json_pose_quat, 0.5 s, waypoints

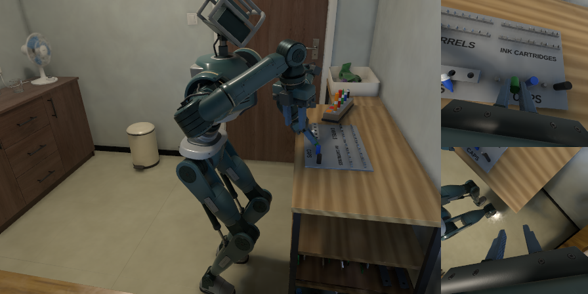R 369 -335 1112, 8 15 -99, 91 -42 1, 36. L 394 99 854, 61 5 -79, 7 -100 0, 18. Base. Camera 488 -1220 1486, -33 83 -45, 93 35 -5
{"right": {"position": [0.369, -0.335, 1.112], "rotation": [0.045, -0.839, -0.538, -0.074], "gripper": 0.036}, "left": {"position": [0.394, 0.099, 0.854], "rotation": [0.013, -0.946, -0.032, -0.324], "gripper": 0.018}, "base": [0.000, 0.000, 0.000]}

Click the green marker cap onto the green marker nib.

{"left": {"position": [0.397, 0.112, 0.974], "rotation": [0.013, -0.948, -0.032, -0.318], "gripper": 0.000}}
